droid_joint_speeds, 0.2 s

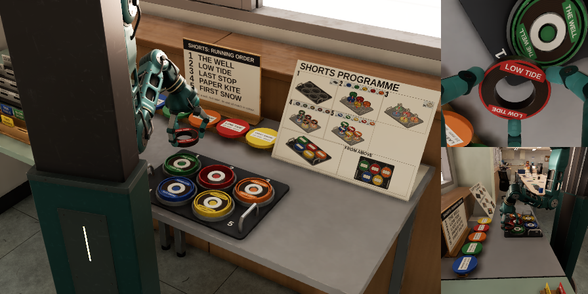R joints -4 -4 120 -40 -102 -115, 364 -47 81, 1 0 -100, -28 96 0, 82, tips 0 -49 152, 43 25 152, -43 25 153. Torso joints 718. Base. Camera -1024 -560 954, 81 24 -53, 26 -96 -2

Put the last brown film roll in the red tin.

[0.71, -0.28, 0.25, -0.13, -0.25, 0.39, 0.55, 0.000, 0.000, 0.000, 0.000, 0.000, 0.000, 0.000, 0.000, 0.000, 0.000, 0.000, 0.000, 0.00]
